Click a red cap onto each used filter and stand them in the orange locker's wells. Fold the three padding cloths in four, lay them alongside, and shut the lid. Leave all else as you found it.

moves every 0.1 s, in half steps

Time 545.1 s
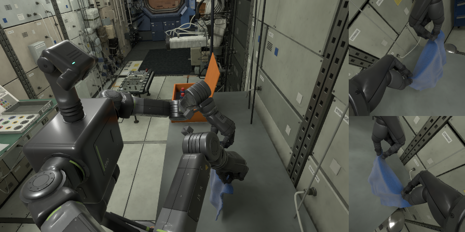C533 R534631357500600501588499547000t514537625i523542623m508549627r490543556l478542551e481604275 L537632394500600500416500555001t515466625i523451625m505450626r490457556l478458551e497634465

hold
hold
hold
hold
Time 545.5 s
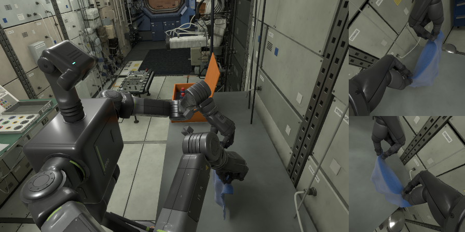C533 R534631357500600501588500547000t514537625i523542623m508549627r490543556l478542551e481604275 L536632394499600500416500555001t515466625i523451625m505450626r490457556l478458551e497634465

hold
hold
hold
hold
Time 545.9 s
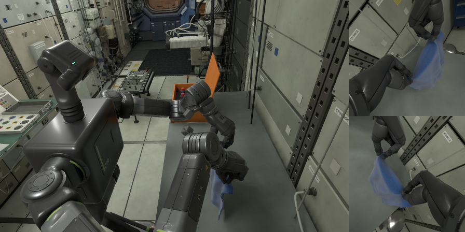C533 R534631357500600500588500547000t514537625i523542623m508549627r490543556l478542551e482604275 L536632394499600500416500555001t515466625i523451625m505450626r490457556l478458551e497634465

hold
hold
hold
hold
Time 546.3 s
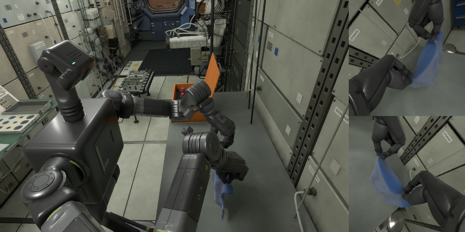C533 R534631357500600500588500547000t514537625i523542623m508549627r490543556l478542551e482604275 L536632394499600500416500555001t515466625i523451625m505450626r490457556l478458551e497634465

hold
hold
hold
hold
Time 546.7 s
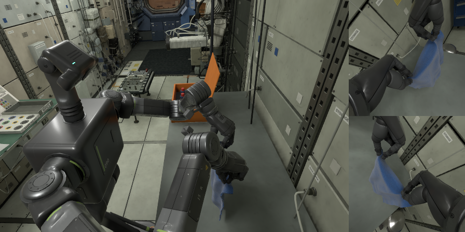C533 R534631357500600500588500547000t514537625i523542623m508549627r490543556l478542551e482604275 L536632394499600500416500555001t515466625i523451625m505450626r490457556l478458551e497634465

hold
hold
hold
hold
